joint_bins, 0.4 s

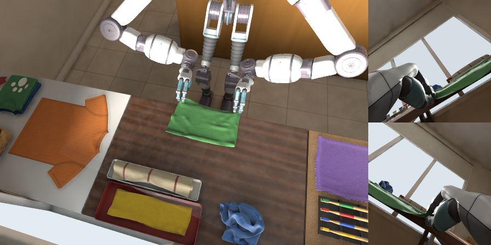R joints 59 52 -101 129 -71 -92 104, 495 -125 792, 85 0 -53, 53 1 85, 0, tips 22 54 151, 30 69 154, 6 64 152. L joints 70 54 -114 130 -69 -98 110, 493 159 792, 85 1 -53, -53 0 -85, 0, tips 19 -48 154, 31 -60 154, 6 -60 154. Torso joints 434. Base. Camera 1101 118 1812, -42 -17 -89, -26 96 -7

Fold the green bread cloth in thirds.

121 128 125 129 110 122 127 0 128 129 127 128 127 128 128 127 128 118 128 128 129 108 120 124 0 128 125 127 128 130 127 128 128 128 128 128 128 128
